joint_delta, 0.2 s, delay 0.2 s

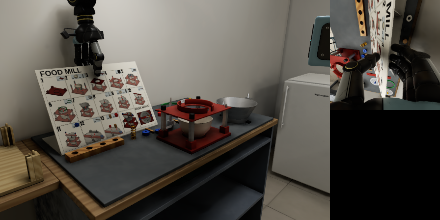R joints -2 62 -3 58 6 70 14, 898 16 256, -16 5 -99, 94 -29 -17, 23, tips 0 -25 176, 30 24 178, 0 21 178, -30 23 178. Torso joints 687. Base. Camera 175 722 393, 47 -83 -29, -87 -50 0

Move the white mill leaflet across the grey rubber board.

R500500500500500500500486t500508500i500494500m500492500r500492500 B500500500
